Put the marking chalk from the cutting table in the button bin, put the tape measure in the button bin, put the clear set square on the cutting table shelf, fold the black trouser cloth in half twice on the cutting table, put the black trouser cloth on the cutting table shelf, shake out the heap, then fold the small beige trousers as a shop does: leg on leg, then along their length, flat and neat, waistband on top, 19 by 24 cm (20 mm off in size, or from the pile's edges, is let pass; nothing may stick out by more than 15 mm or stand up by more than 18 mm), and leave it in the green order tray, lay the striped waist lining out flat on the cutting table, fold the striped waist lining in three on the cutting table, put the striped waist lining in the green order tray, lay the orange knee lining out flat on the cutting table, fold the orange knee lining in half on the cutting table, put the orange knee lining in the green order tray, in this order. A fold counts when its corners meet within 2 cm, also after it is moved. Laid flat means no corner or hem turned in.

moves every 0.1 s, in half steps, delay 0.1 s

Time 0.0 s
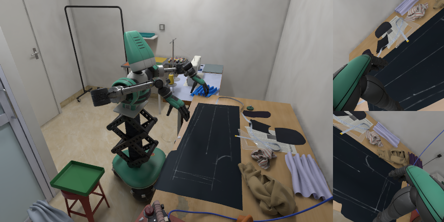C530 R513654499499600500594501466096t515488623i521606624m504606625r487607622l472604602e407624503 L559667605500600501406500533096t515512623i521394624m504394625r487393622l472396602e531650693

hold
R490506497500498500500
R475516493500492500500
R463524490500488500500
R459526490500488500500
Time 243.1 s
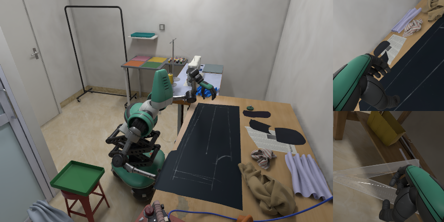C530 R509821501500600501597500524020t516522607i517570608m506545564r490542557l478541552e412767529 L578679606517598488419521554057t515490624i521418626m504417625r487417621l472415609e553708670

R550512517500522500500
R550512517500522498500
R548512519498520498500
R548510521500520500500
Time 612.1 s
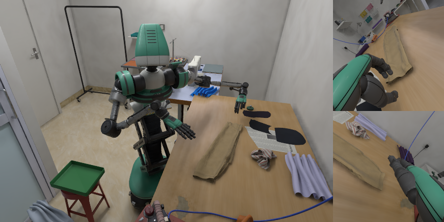C530 R513680488513599493587486452030t556604574i527644597m504654602r482645598l460623585e413679506 L638709604489594468544533583037t515480624i523427625m506427625r490460566l479461560e577664650

L512472541504508483500e502474518
L515466543504510483500e502468516
L515462543506510481500e504466518
L516458541508512479500e502466516
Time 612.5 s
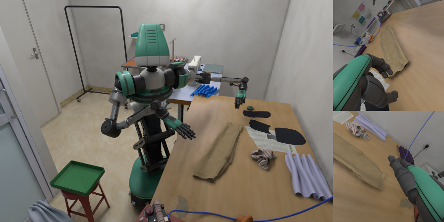C530 R513680488513599493587486452030t556604574i527644597m504654602r482645598l460623585e413679506 L642702615500596471553525581037t515480624i523427625m506427625r490460566l479461560e577658654

L516454537508516479500e503462512
L516448533508520479500e509460507
L517446526508522477500e507458507
L518444520508524477500e506456503
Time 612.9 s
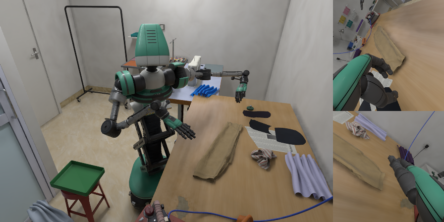C530 R513681488513599493587486452030t556604574i527644597m504654602r482645598l460623585e413679506 L646692623513596475565511575037t515480624i523427625m506427625r490460566l479461560e578650657

L515444512508526477500e508458501
L514444503506530477500e510458497
L514446495506532479500e513458493
Re502500500 L512448485506534481500e515460486
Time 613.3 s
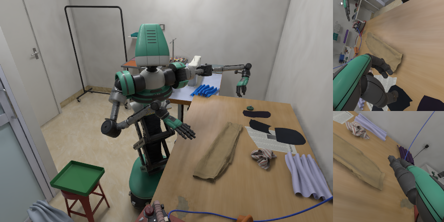C530 R513680488513599493587486453030t556604574i527644597m504654602r482645598l460623585e413679506 L650680625524594475580495560037t515480624i523427625m506427625r490460566l479461560e580642657

L511452475506538481500e514464480
Re498496500 L509458467506540483500e516468478
Re498498498 L506464459504542485500e518470476
L502472447503538488500e517476472
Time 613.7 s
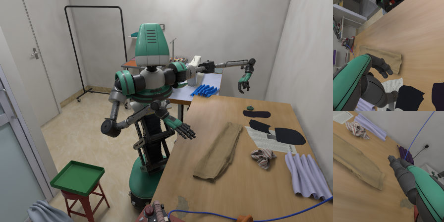C530 R513680488513599493587486452030t556604574i527644597m504654602r482645598l460623585e412679506 L653670619530591471592481535037t515480624i523427625m506427625r490460566l479461560e583634653

L506476425503524492500e520484464
L506482407504508498500e523494455
L503494397504500502500e527504449
L497506398503496506500e523510451
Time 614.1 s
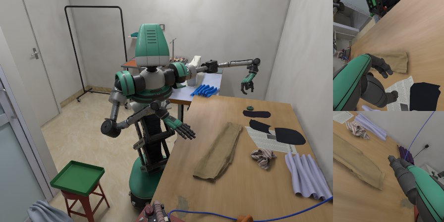C530 R513680488513599493587486452030t556604574i527644597m504654602r482645598l460623585e412679505 L653665602529591469595476521037t515480624i523427625m506427625r490460566l479461560e587630645

L490516403499494508500e519516456
L483526411497494510500e514518462
L479536420496492515500e511520469
Re502502500 L477544430496488517500e509544471
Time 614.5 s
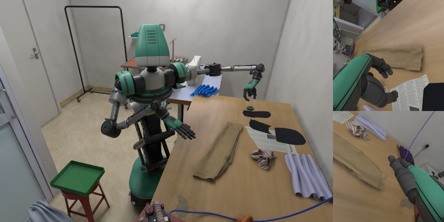C530 R513681488512599493587486452030t556604574i527644597m504654602r482645598l460623585e413679505 L651669584525592470595482524037t515480624i523427625m506427625r490460566l479461560e592633636

L474550444496486519500e504556477
L469566451495482525500e500568480
L466580461493476531500e495576486
L471578477495474531500e489570495
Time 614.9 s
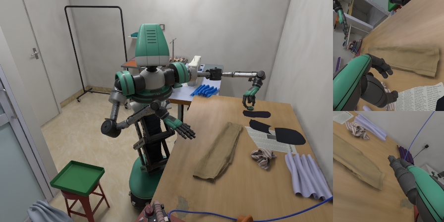C530 R513680488513599493587486452030t556604574i527644597m504654602r482645598l460623585e413679505 L646676572517594470595493530037t515480624i523427625m506427625r490460566l479461560e593641630

L479560492497476524500e486554505
L480552504496476523500e487548509
L482550516498474522500e482546516
L484548524500474522500e480544516
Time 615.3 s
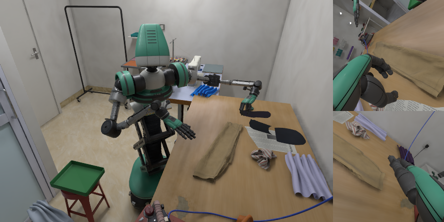C530 R513680488513599493587486453030t556604574i527644597m504654602r482645598l460623585e413679505 L640693569502595469586515550037t515480624i523427625m506427625r490460566l479461560e590654631

L487548530500474522500e478540520
L492544535500474520500e474534525
L492538541502474518500e477530527
L495534545502474516500e475526527
